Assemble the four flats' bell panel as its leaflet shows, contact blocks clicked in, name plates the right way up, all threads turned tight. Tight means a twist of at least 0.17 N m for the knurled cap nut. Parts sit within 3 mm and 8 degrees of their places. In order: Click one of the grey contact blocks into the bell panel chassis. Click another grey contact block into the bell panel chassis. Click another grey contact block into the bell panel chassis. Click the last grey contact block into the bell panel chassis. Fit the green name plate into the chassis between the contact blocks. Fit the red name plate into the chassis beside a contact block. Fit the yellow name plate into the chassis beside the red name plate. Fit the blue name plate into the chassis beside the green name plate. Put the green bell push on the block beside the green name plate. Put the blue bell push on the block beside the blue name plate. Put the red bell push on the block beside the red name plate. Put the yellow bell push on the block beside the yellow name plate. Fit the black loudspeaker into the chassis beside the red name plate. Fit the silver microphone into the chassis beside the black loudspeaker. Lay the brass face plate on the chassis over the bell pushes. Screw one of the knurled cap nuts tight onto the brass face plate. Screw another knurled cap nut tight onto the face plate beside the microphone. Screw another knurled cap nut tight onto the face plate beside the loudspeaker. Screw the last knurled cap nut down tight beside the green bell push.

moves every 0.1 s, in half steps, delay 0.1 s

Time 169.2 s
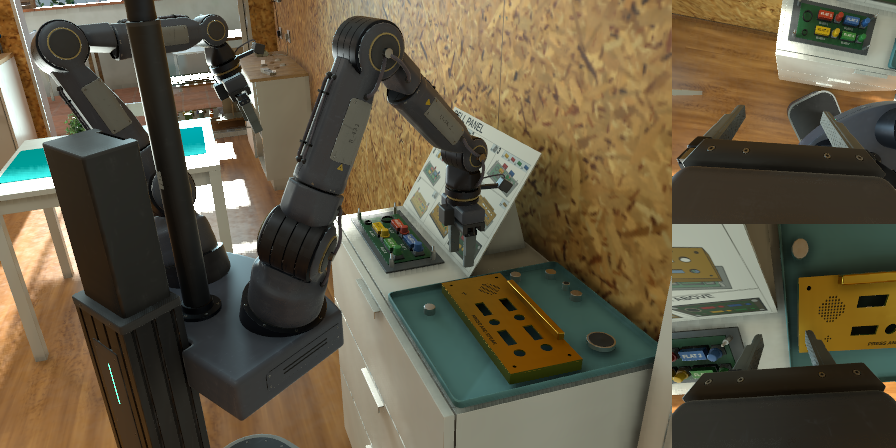C525 R559654524500600500524500403060e512539496 L446595598529595509532500405110e366537545

R571498405
R573500405
R573498409
R571498409
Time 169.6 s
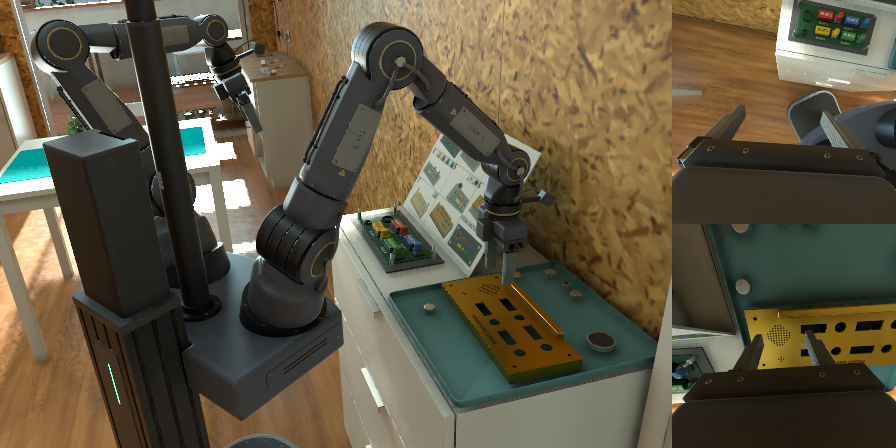C525 R574654505500600500524500403060e518541489 L446595598529595510532500405110e366537545

R573498409
R573500409
R575500409
R575502409500498500500
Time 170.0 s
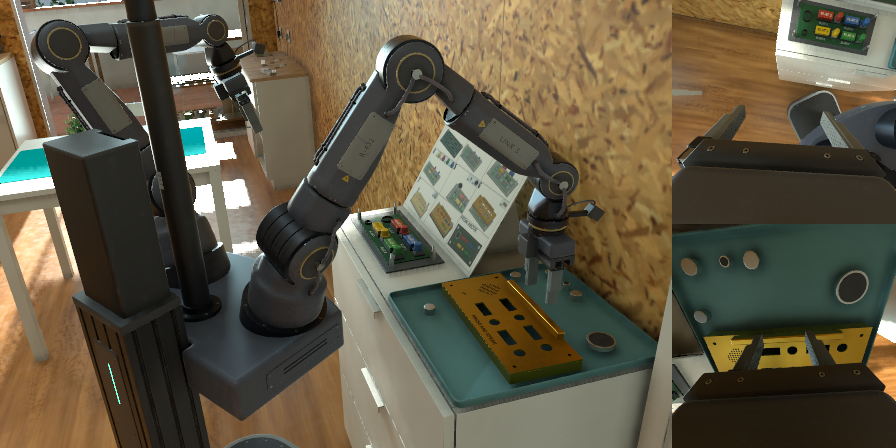C525 R589654486500600500524500403060e527546484 L446595598529595510532500405110e366537545

R573502411
R564506422
R551506435e539538491
R533510458e526528496
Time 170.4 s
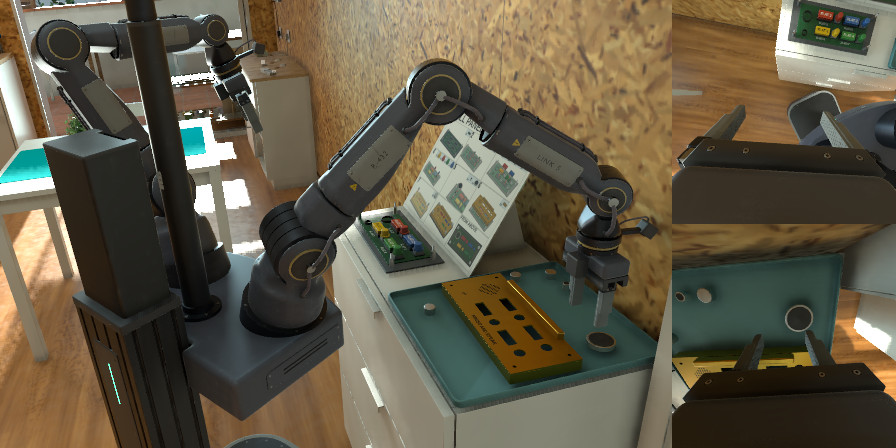C525 R603655469499600501525501403060e537554480 L446595597529595510532500405110e366537545

R518510477
R505508490
hold
hold
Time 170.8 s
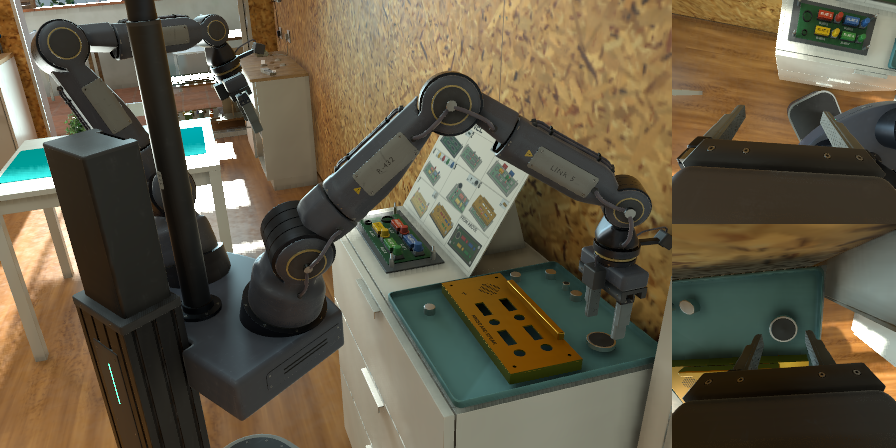C525 R607657465499600500525501403060e541559479 L446595597529595510532500405110e366537545

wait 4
R496496502
hold
hold
hold
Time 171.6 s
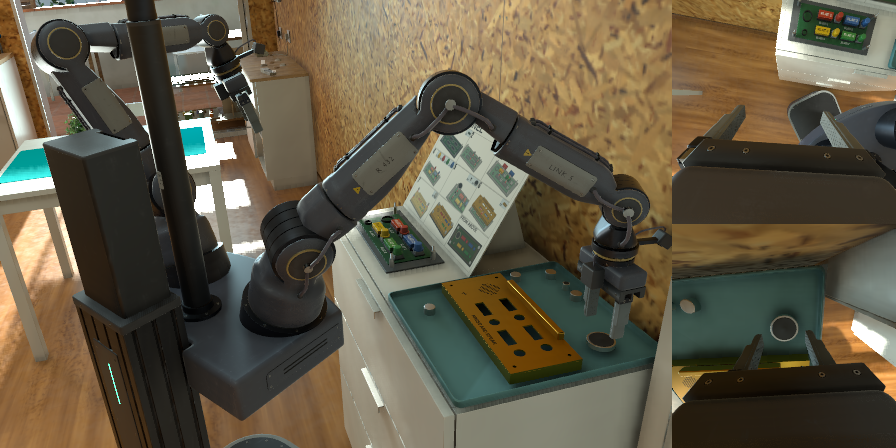C525 R607657465500600500525500403060e541558479 L446595598529595510532500405110e366537545

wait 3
R498510500
R498522500
R498534498
R498538498
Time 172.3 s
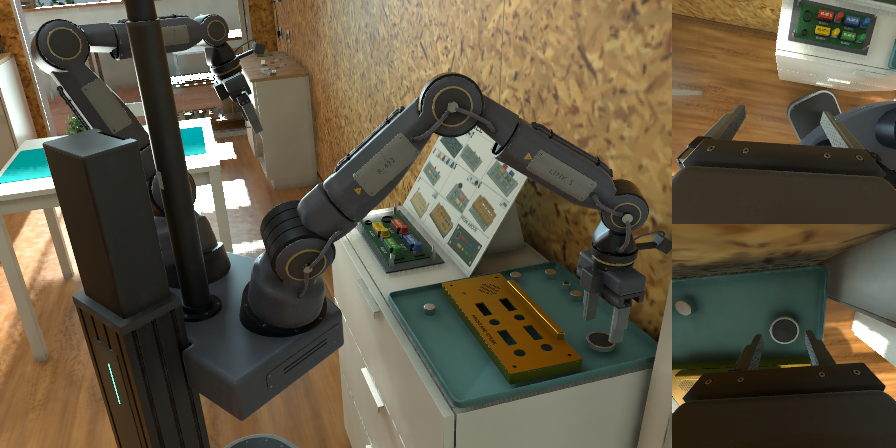C525 R607660465500600500525500403060e542559479 L446595598529595510532500405110e366537545

R498532498
R498520500
R498508500
hold
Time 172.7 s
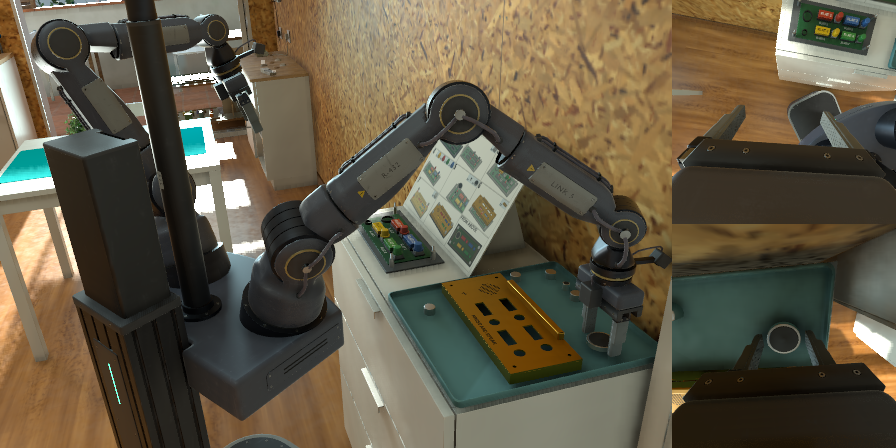C525 R607666465500600500525500403060e544562479 L446595598529595510532500405110e366537545

hold
R498498500500500498460
R498498500500500498460
R498498500500500500460
hold
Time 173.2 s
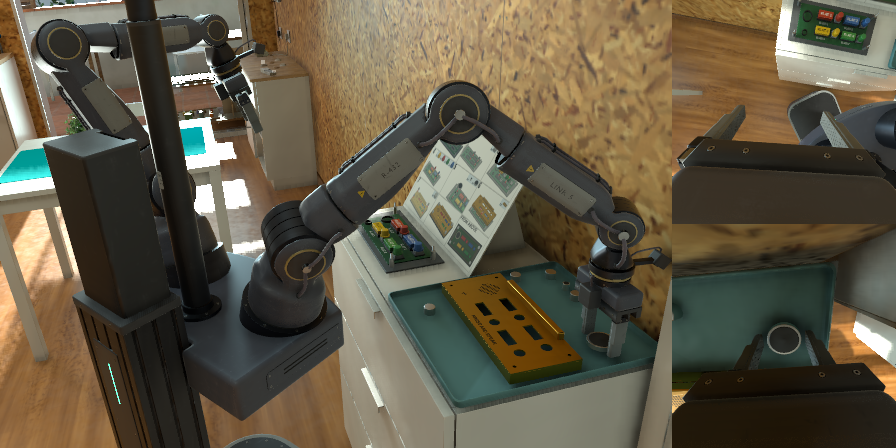C525 R607666465500600500525500403060e544562479 L446595598529595510532500405110e366537545

R498498498500502500460
R496498498500502500490
R496498498500500500490
R498498500500498500490
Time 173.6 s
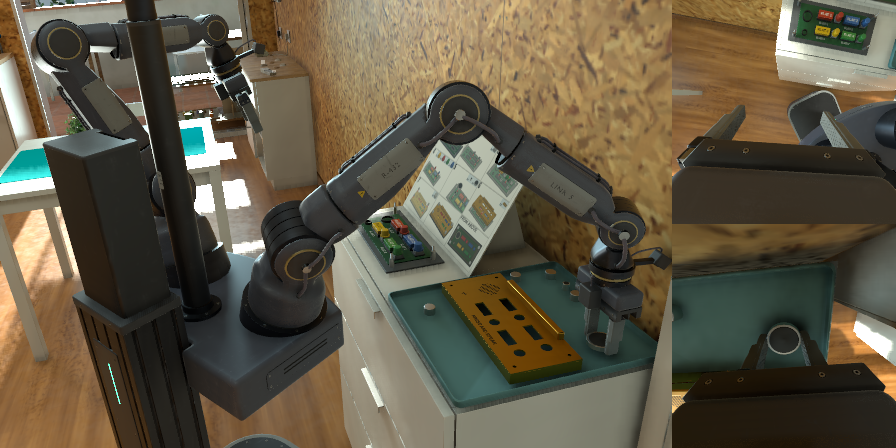C525 R607666465500600500524500403046e544563479 L446595598529595510532500405110e366537545

hold
R498498500
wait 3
R496482500
R492466505500498500500
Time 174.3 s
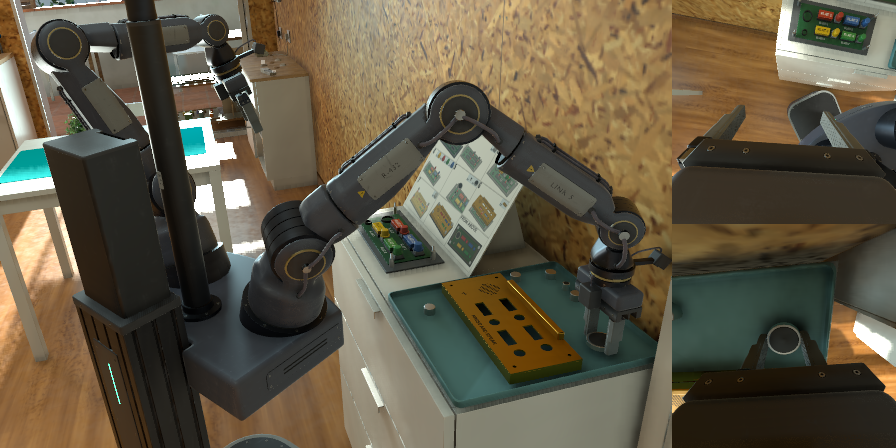C525 R607666465500600500525500403046e544563479 L446595598529595510532500405110e366537545

R474450526500492500500
R452446549500484500500
R437454568500480500500
R426470577500480500500
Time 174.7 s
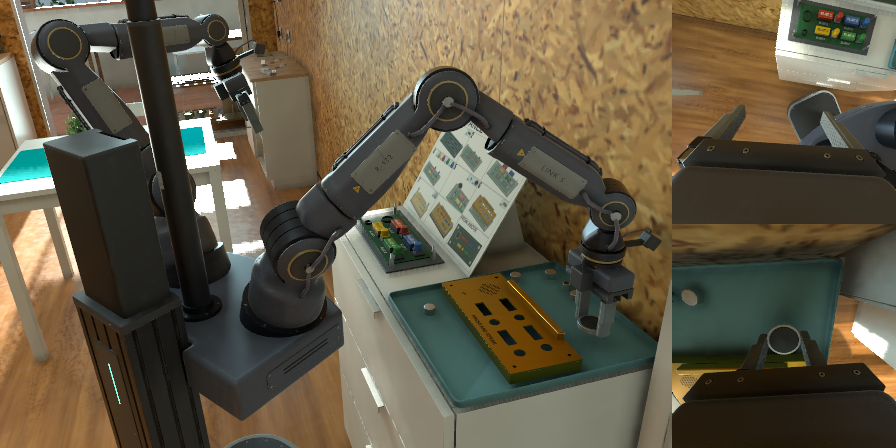C525 R602658470500600500530500405046e538555480 L446595597529595510532500405110e366537545

R422484583500480500500
R422490581500482500500
R422492583500482502500
R422494585500480502500
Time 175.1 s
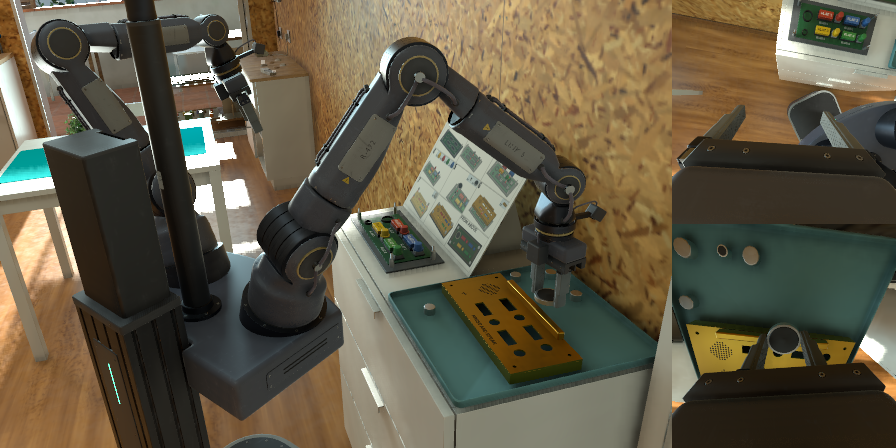C525 R587654486501600500543500410046e527545482 L446595598529595510532500405110e366537545

R426498583500480500500
R428500583500480500500
R429498589502480500500
R433498591502480500500
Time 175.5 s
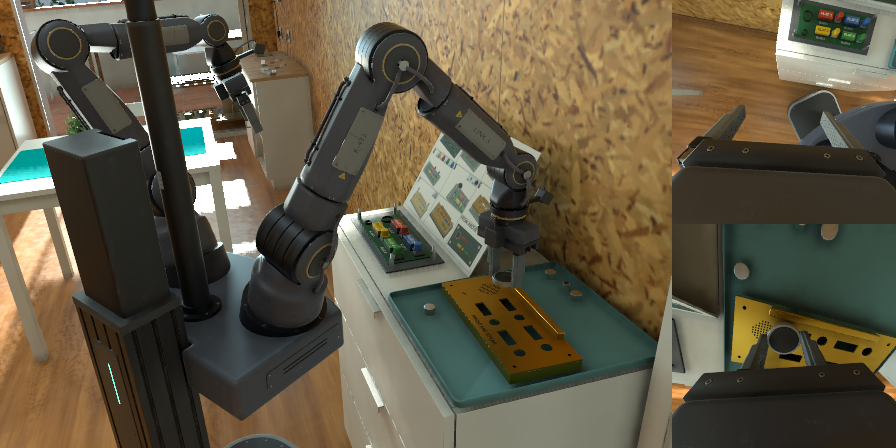C525 R572654504500600499555499417046e519541485 L446595598529595510532500405110e366537545

R435498594500480500500e477494536
R437498596500480502500
R441498596500482502500
R445498594502482500500
